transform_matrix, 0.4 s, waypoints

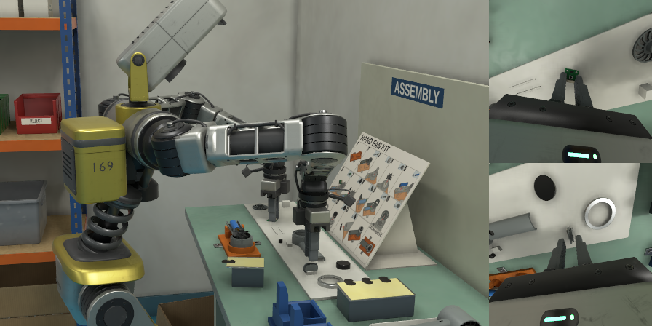R 388 -205 59, 0 0 -100, -25 -97 0, 20. L 503 181 22, 0 -1 -100, 75 66 0, 17. Base. Camera -391 -1391 604, 44 87 -23, 89 -45 1
right matrix: 0.968 -0.252 -0.001 0.388 -0.252 -0.968 0.005 -0.205 -0.002 -0.005 -1.000 0.059; gripper: 0.020
left matrix: -0.663 0.749 0.002 0.503 0.749 0.663 -0.005 0.181 -0.005 -0.002 -1.000 0.022; gripper: 0.017
base: 0.000 0.000 0.000

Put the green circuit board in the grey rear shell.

right matrix: 0.965 -0.260 -0.001 0.388 -0.260 -0.965 0.005 -0.206 -0.002 -0.005 -1.000 0.042
left matrix: -0.486 0.874 0.002 0.464 0.874 0.486 -0.006 0.151 -0.006 -0.001 -1.000 0.049; gripper: 0.009
